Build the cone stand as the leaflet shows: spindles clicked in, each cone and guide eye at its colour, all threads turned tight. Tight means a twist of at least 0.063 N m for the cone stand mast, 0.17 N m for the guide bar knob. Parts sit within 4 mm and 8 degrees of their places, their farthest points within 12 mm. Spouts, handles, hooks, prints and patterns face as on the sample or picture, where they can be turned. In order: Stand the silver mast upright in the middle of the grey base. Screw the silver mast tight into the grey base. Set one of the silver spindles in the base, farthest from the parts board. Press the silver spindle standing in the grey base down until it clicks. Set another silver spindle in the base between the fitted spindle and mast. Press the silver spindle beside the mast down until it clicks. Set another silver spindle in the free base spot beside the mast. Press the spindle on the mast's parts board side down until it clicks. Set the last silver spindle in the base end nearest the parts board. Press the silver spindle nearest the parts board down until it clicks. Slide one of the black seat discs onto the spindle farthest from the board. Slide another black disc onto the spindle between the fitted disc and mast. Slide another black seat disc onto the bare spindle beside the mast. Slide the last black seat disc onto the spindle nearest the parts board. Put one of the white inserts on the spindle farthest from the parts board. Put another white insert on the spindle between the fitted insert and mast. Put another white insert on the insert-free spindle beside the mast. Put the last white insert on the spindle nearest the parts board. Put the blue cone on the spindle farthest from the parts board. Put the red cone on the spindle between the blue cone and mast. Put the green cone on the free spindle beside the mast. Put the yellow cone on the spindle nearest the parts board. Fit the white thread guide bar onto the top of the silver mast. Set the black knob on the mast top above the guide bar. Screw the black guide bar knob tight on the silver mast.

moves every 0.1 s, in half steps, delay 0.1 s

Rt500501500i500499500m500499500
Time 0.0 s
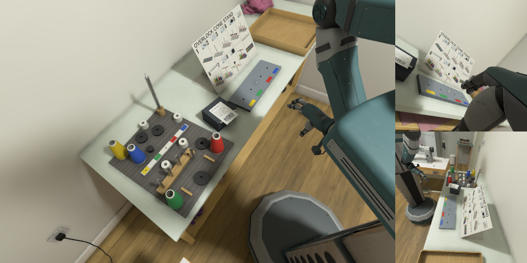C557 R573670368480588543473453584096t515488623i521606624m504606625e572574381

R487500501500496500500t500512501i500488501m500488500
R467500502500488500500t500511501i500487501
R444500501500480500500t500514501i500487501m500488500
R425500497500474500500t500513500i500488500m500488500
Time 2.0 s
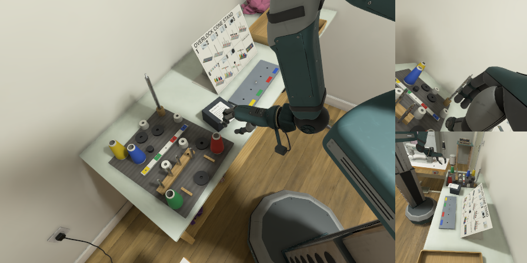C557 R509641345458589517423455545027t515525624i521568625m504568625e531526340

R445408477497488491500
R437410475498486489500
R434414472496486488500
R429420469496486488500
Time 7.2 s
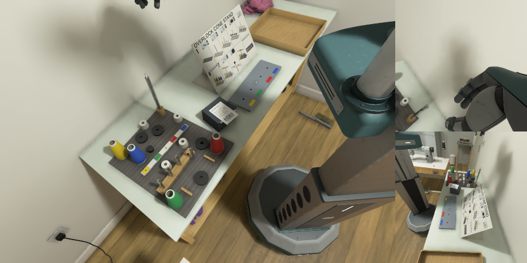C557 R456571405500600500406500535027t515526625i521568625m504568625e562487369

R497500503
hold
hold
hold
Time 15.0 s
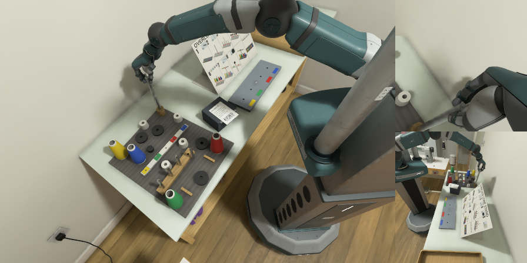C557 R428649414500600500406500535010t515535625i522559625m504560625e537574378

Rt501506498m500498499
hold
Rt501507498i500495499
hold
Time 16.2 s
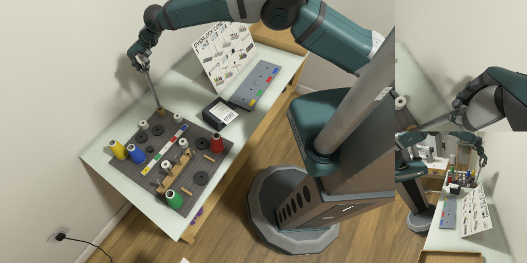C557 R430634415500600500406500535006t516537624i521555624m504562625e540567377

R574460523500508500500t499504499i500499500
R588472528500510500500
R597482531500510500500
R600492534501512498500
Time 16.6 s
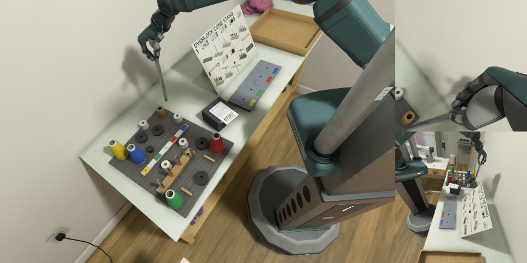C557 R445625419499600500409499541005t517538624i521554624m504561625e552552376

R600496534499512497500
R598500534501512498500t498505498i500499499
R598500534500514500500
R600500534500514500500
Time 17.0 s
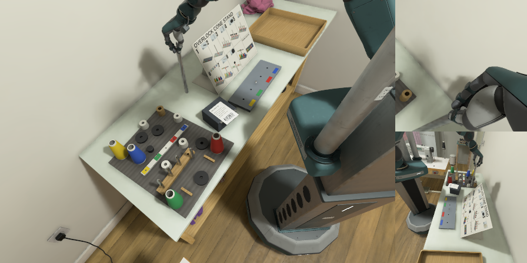C557 R466624426500600500413500549004t517538624i521553624m504561625e566541375

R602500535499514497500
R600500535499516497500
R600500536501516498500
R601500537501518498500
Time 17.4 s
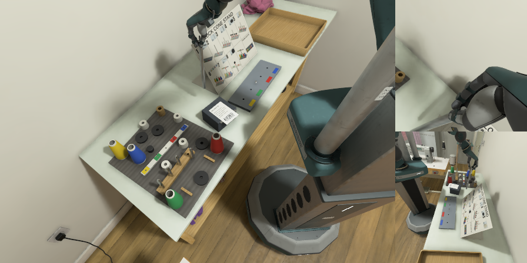C557 R488624433499600500419500559004t516538624i521552623m504561625e578534373

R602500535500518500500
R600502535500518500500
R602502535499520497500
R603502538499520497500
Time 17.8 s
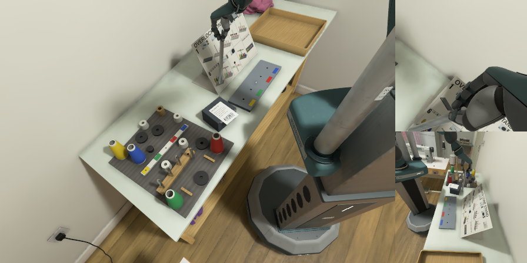C557 R509625440499600500428499569004t516538624i521552623m504561625e589529370

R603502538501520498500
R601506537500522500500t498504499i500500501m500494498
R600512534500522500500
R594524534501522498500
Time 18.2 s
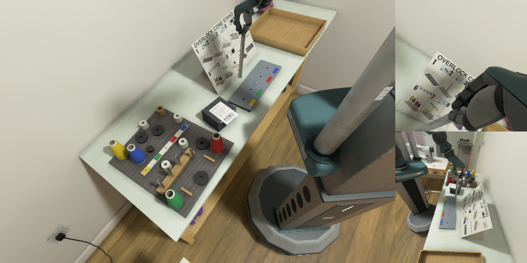C557 R530626447499600500439500580004t516538624i521553623m504561625e597527367

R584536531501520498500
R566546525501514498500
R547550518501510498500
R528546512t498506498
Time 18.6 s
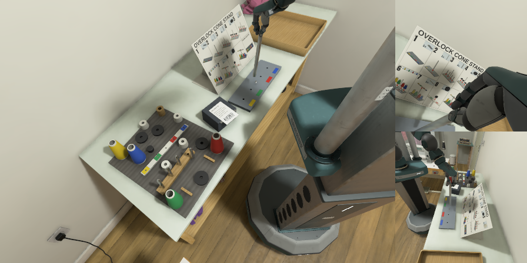C557 R547633453500600500451500587004t516537624i521553624m504561625e599527369

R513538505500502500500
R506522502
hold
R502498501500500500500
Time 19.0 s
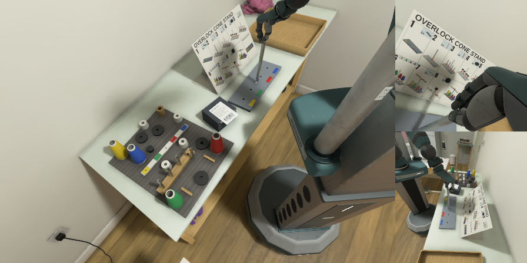C557 R551642454500600500454500589004t515537624i521553624m504560625e598528374

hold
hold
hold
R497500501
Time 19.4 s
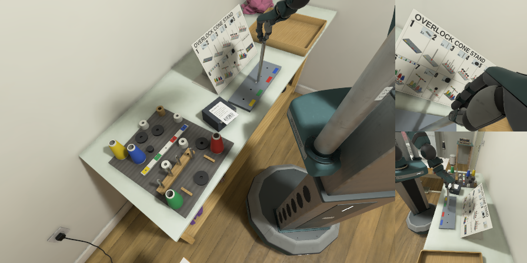C557 R551642454500600500454500589004t515537624i521553624m504560625e598528374

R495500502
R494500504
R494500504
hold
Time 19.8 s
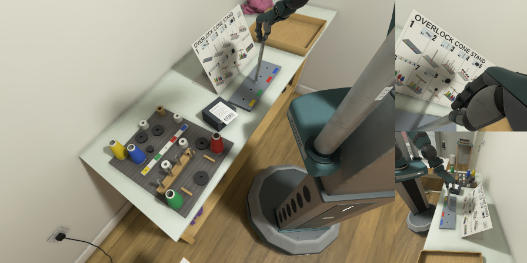C557 R550642455500600500453500589004t515537624i521553624m504560625e597529374

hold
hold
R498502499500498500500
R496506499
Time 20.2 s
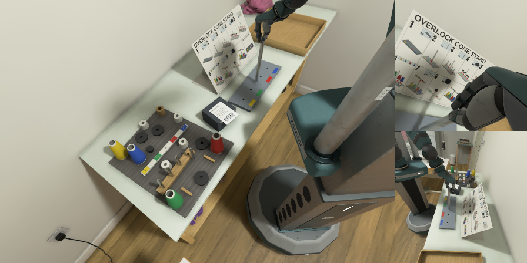C557 R550642455500600500453500588004t515537624i521553624m504560625e597529375

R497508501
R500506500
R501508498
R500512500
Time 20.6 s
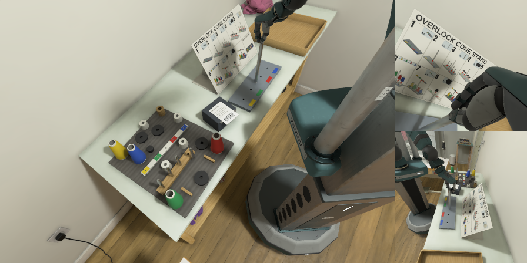C557 R549643455500600500453500588003t516538624i521553624m504560625e596529375

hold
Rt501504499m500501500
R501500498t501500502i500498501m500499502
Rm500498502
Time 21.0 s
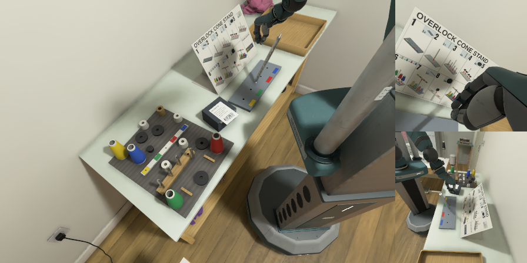C557 R549644455500600500453500588000t514541623i521553624m504556624e596530376

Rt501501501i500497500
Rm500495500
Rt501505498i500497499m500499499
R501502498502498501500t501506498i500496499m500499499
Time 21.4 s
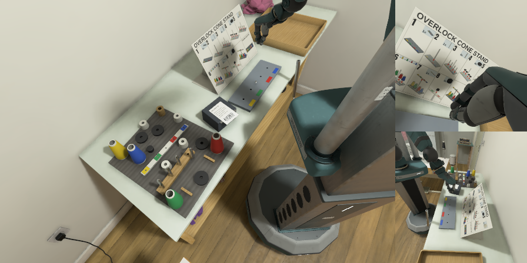C557 R549644455500600500453500588000t515541625i521552625m504553626e596530376

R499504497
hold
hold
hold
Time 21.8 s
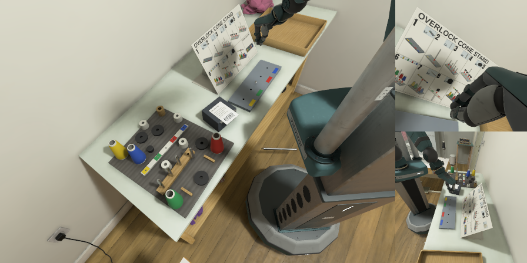C557 R549645455500600501452499588000t515542624i521552626m504553625e596530377

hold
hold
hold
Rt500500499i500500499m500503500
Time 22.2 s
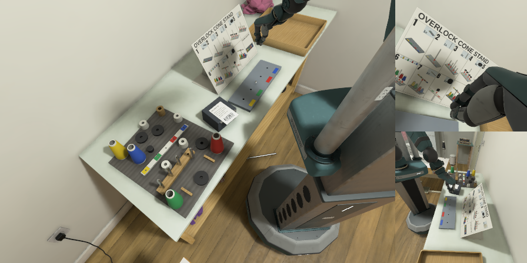C557 R549645455500600501452499588000t515542624i521552626m504553625e596530377

Rt500491501i500510501m500510501
Rt500484500i501516501m500514501
Ri500515500m500513501
Rt500490500
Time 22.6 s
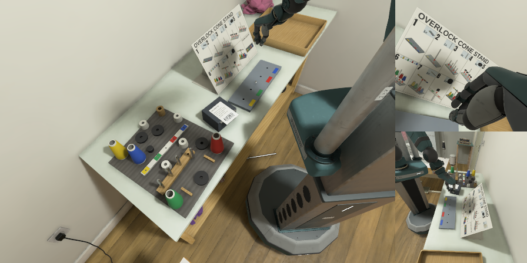C557 R549645455500600501452499588010t515535625i522560626m504561625e596530377

Rm500503500
hold
hold
hold
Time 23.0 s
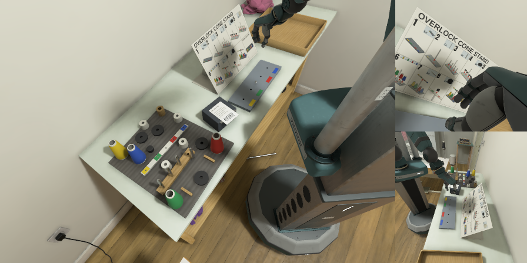C557 R549645455500600501452499588028t515525625i521568626m504568626e596530377

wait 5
R506496502500502500500
R514490503498504499500
R512490502
R506496502
hold
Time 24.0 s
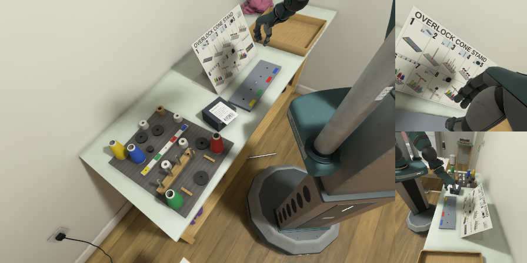C557 R551644455500600500454500589028t515525625i521568626m504568626e597529376

hold
hold
B493500500
B478500500
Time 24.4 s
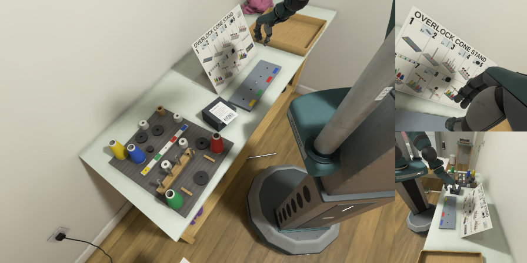C557 R551644455500600500454500589028t515525625i521568626m504568626e597529376

B463500499
B456500497
B459500497
B470500497
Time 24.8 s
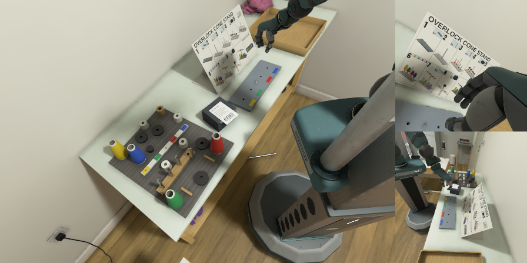C557 R551643441500600500453500588028t515525625i521568626m504568626e597529362

B487500497
hold
hold
hold
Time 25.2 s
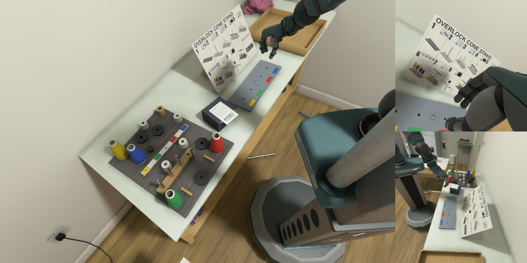C557 R553643434500600500454500589028t515525625i521568626m504568626e598529354

hold
hold
hold
hold
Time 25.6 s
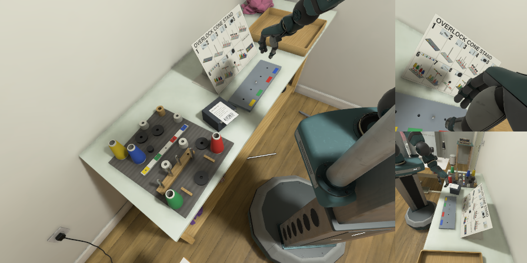C557 R552643434500600500454500589028t515525625i521568626m504568626e598529354

hold
hold
R521500501500504500500t500498500i500502500m500502500
R544502502500510500500
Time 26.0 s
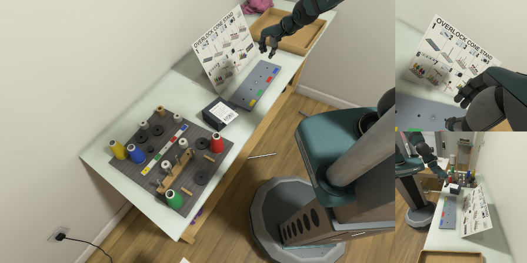C557 R552644434500600500454500589028t515525625i521568626m504568626e598529355

R568502504500516500500
R587504506500520500500
R601504507500524500500
R609504508500526500500
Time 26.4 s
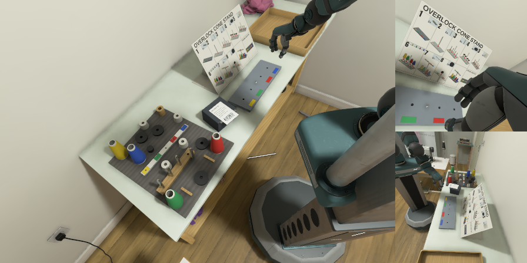C557 R565644435500600500464500593032t515523625i521570626m504570626e602528352

R611512509500526500500
R609522508501526498500
R601540507499524497500
R590558508498522499500
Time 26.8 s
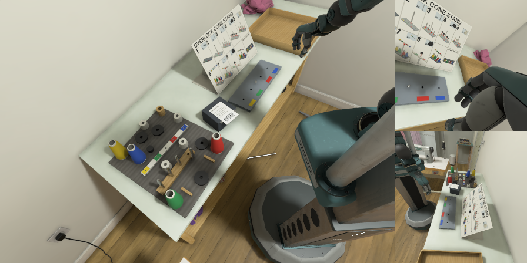C557 R588647436499600500483500599032t515523625i521570626m504570626e607527352

R574578506500518500500
R559592506501514498500
R546602503501510498500
R531606502501508498500
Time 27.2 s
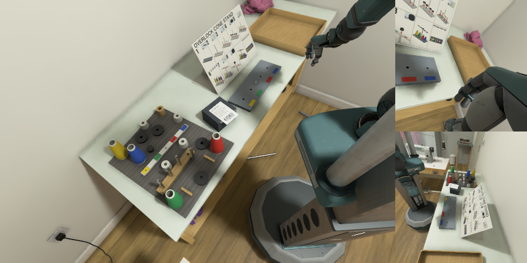C557 R603662437500600500497500600032t515523625i521570626m504570626e609533366

R521606501
R515608499500504500500
R507608498
R501606498
